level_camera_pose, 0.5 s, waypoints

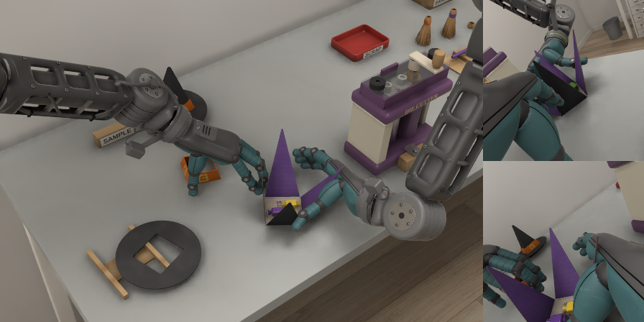R 82 790 749, -91 42 7, 8 0 100, 96, tips 15 -36 106, 21 130 107, 3 131 109, -13 130 105. L -26 792 756, 18 98 -2, -98 18 8, 96, tips 16 12 123, 21 -101 126, 4 -106 125, -12 -107 122. Base. Camera 826, 0 69 72, 100 0 0
R521698437409542507508500600096t500500500i500500500m500500500r500500500 L494698439518598498402518508096t500500500i500500500m500500500r500500500 B500500500

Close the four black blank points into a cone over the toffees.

R520698437t500510510i500486511m501486511r500487511 L494698439518598498402518509096i500496498
